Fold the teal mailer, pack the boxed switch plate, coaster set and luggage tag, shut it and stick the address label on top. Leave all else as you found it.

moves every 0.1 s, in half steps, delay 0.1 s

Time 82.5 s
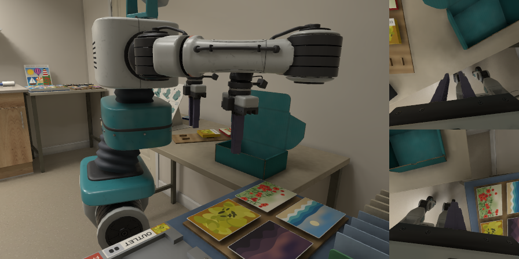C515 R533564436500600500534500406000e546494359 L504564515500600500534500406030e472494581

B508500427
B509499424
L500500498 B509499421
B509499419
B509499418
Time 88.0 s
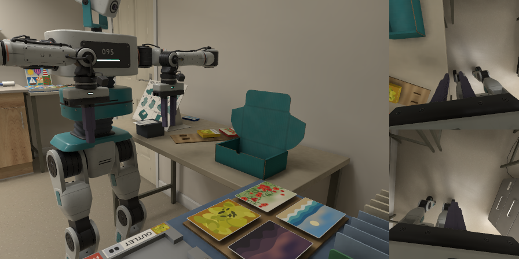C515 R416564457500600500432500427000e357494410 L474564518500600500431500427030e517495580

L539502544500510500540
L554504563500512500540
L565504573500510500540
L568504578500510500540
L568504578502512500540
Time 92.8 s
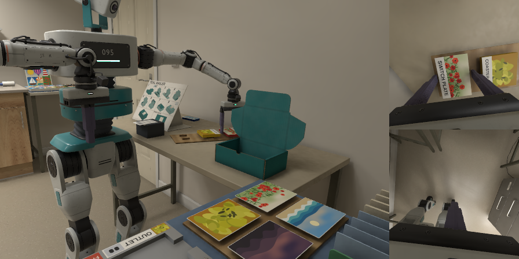C515 R416564457500600500432500427000e357495411 L553595609500600500404500471107e489496635

hold
L500500500500500500496
hold
L500500500500500500496
hold
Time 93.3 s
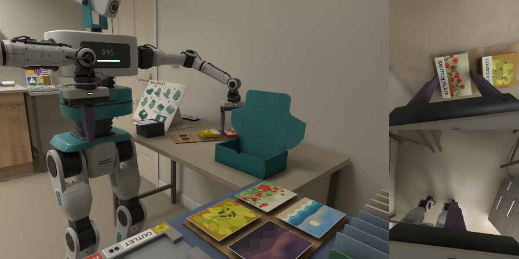C515 R416564457500600500432500427000e357495411 L553595609500600500404500471095e490496635

L500500500500500500496
hold
L500494500
L500470498
L497442497
L491420490
Re500500498 L482410477e477502518
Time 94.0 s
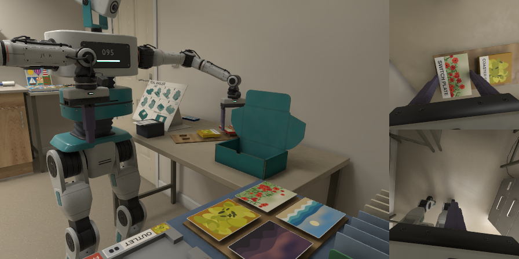C515 R416564457500600500432500427000e357495411 L553588609500600500404500471094e487495637

L465424457500496502500e479502515
L448446438500490502500e483500508
L437472426500488502500e491500504
L434490421500490502500e498502500
L434500419499490502500e505502497
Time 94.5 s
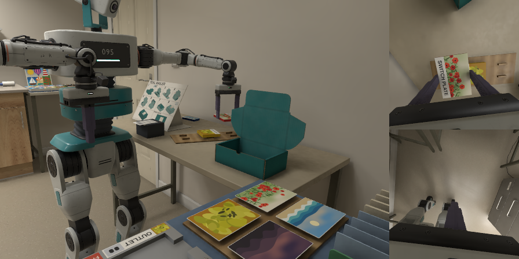C515 R416564457500600500432500427000e357494411 L540571593501600500407501464094e482496641

L434502419498488500500
L435502417498488500500
L439500414499490502500
L450500409499490502500
L463500404500490502500
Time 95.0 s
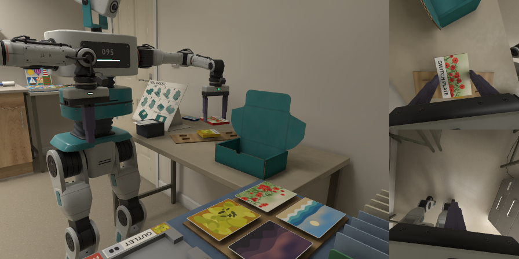C515 R416564457500600500432500427000e357494411 L523571571501600500411501455094e489495635

L478500398500490502500
L494500397498488500500
L513500398498488500500e565500417
L528500401498490500500e559496410
L541498404498490499500e549496410
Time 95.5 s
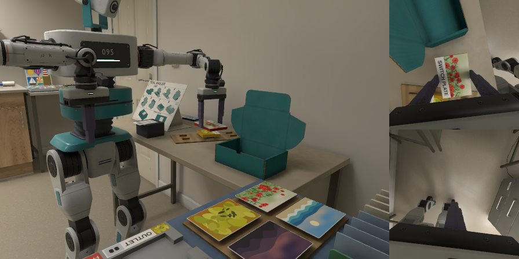C515 R416564457500600500432500427000e357494411 L521571543499600501416500446094e507496613

L550498408500488498500
L560498416500488498500
L568500422498490499500
L573502427498490499500
L578504428500490498500
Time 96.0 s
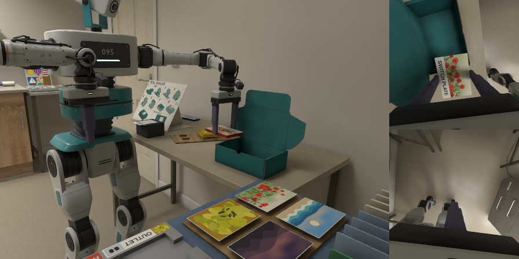C515 R416564457500600500432500427000e357494411 L537571520499600500422500438094e516497589

L577506433500490498500e509498407
L574508439500490498500
L561508453
L542510468
L525506484
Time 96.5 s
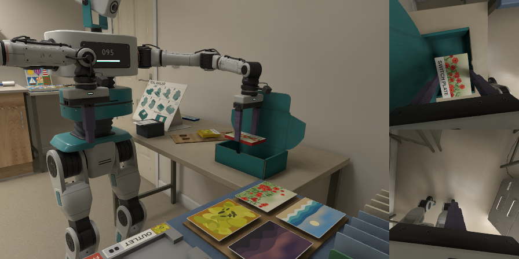C515 R416564457500600500432500427000e357494411 L555573503499600501427500432094e516498566

L515502492
hold
hold
L500500500
hold
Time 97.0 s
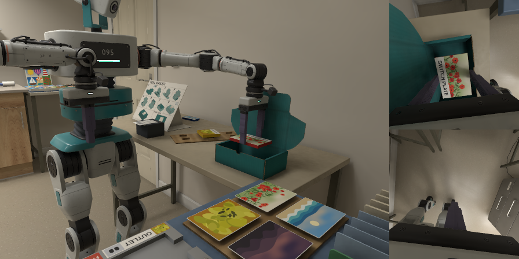C515 R416564457500600500432500427000e357494411 L557574502500600500427500432094e516499564

L500504500
L504526501500498500500
L508550500
L508570500
L506578499
L502574500
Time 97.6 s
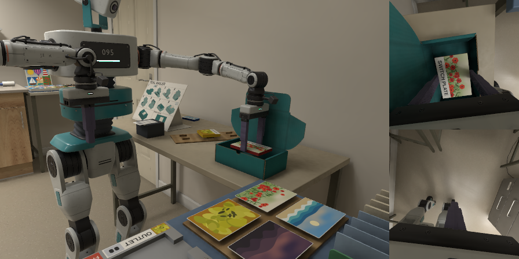C515 R416564457500600500432500427000e357494411 L559586502499600500427500431094e515506560

L500562500
L500542500
L500526500500500498510
L500512500
L500504500
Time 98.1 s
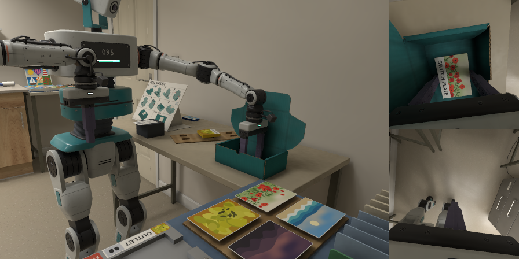C515 R416564457500600500432500427000e357494411 L559598502500600500427500431095e513511558

hold
L502496500
L500470500e506478507
L500440500e510462514
L497414503e513454522
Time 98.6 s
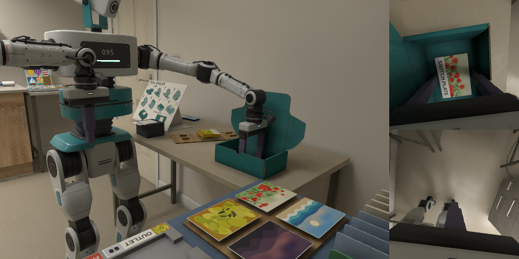C515 R416564457500600500432500427000e357494411 L559594502501600500427501431104e514507560

L491402506
L476408520
L457426535500498502520
L438458552500486502500
L424484563500474502500
